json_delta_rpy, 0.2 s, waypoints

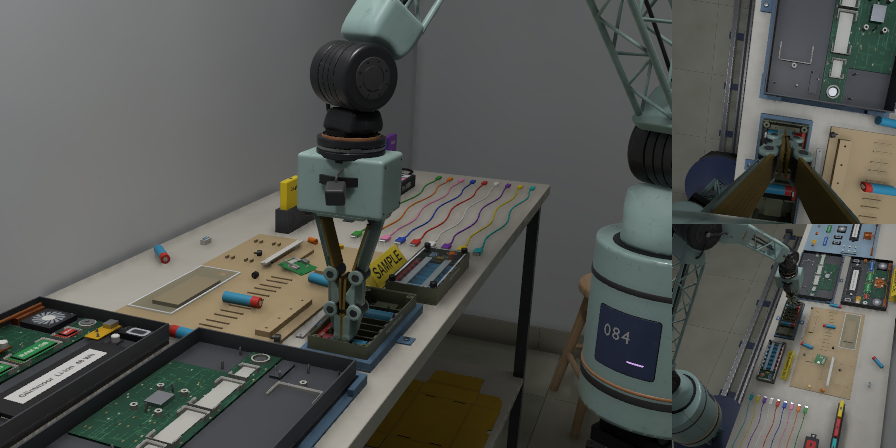R 755 -70 866, 1 0 -100, 47 -88 0, 0. Base. Camera 1403 696 1299, -61 -74 -28, -78 63 2

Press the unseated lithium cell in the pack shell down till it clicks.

{"arm": {"position": {"x": 0.0, "y": 0.0, "z": -20.0}, "rotation": {"roll": -0.2, "pitch": 0.6, "yaw": -0.4}}, "base": {"forward": -0.1, "left": 0.0, "turn_left": 0.0}}
